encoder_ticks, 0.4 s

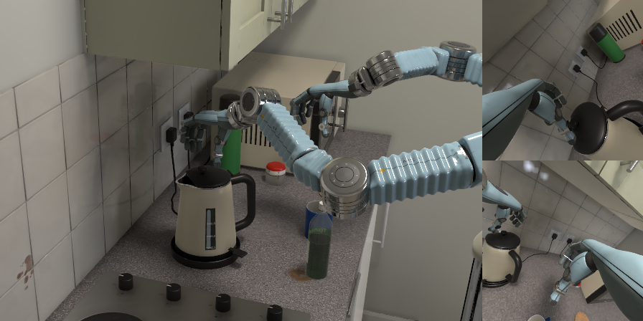R joints 88 32 -67 101 -135 85 -86, 560 93 323, 1 19 -98, 100 -3 0, 74, tips 16 41 128, 25 131 127, 6 131 127, -11 131 122, -28 134 106. L joints 51 56 -24 77 50 -60 4, 692 335 281, 9 19 -98, -98 19 -5, 74, tips 16 -41 128, 25 -131 127, 6 -131 127, -11 -131 122, -28 -134 106. Torso joints 552. Camera -345 1412 943, 59 -69 -41, -75 -66 4
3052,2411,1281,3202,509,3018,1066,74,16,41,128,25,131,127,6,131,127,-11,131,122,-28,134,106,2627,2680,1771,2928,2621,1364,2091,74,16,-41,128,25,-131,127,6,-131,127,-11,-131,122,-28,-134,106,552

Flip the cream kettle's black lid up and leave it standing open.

2928,2344,1245,3113,347,2871,1159,50,16,56,128,25,121,127,6,120,127,-11,121,122,-28,124,106,2626,2680,1771,2929,2621,1365,2091,49,16,-56,128,25,-120,127,6,-120,127,-11,-120,122,-28,-123,106,553
